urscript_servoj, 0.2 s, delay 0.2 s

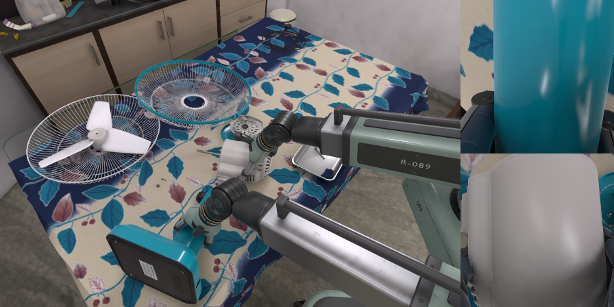R joints 29 74 30 -3 -46 71, 523 -446 806, 39 -26 -88, -19 -96 20, 120, tips 0 -70 146, 12 67 148, -12 68 148. L joints -36 77 205 -19 -54 24, 664 -193 795, 48 -3 -87, -82 33 -47, 0, tips 0 12 140, 12 3 141, -12 1 141. Torso joints 637. Camera 514 117 1488, 6 -66 -75, -100 -7 -2
servoj([0.5095, 1.2894, 0.030, -0.0545, -0.7980, 1.2390]) # right
rq_move(12) # right
set_thumb([0.000, -0.070, 0.146]) # right
set_index([0.012, 0.067, 0.148]) # right
set_middle([-0.012, 0.068, 0.148]) # right
servoj([-0.6221, 1.3483, 0.205, -0.3260, -0.9339, 0.4154]) # left
rq_move(255) # left
set_thumb([0.000, 0.012, 0.140]) # left
set_index([0.012, 0.003, 0.141]) # left
set_middle([-0.012, 0.001, 0.141]) # left
set_torso([0.637])

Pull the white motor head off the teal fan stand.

servoj([0.5011, 1.3671, 0.019, -0.0528, -0.8768, 1.2439]) # right
rq_move(0) # right
set_thumb([0.000, -0.073, 0.146]) # right
set_index([0.012, 0.071, 0.148]) # right
set_middle([-0.012, 0.069, 0.148]) # right
servoj([-0.5538, 1.4621, 0.192, -0.0873, -0.9903, 0.3047]) # left
set_thumb([0.000, -0.005, 0.131]) # left
set_index([0.012, 0.016, 0.133]) # left
set_middle([-0.012, 0.016, 0.134]) # left
